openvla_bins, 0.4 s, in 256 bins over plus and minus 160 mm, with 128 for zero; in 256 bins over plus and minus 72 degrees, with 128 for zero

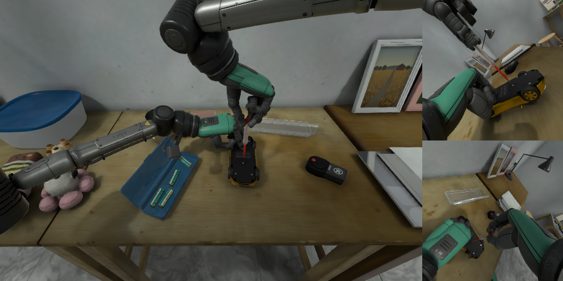R 77 -44 405, 8 77 63, 95 -24 18, 2, tips 15 39 124, 24 57 125, 6 54 125, -10 43 56, -22 41 52. L 83 18 525, 61 55 57, -79 49 37, 0, tips 21 -44 80, 17 -50 125, 6 -44 74, -10 -40 66, -22 -39 60. Base. Head 5 25. Camera 416, -2 -74 -67

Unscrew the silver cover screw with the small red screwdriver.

128 133 122 135 125 126 1 128 128 128 128 128 128 128 128 128 128 128 128 128 128 128 128 128 128 128 128 128 0 128 128 128 128 128 128 128 128 128 128 128 128 128 128 128 128 128 128 128 128
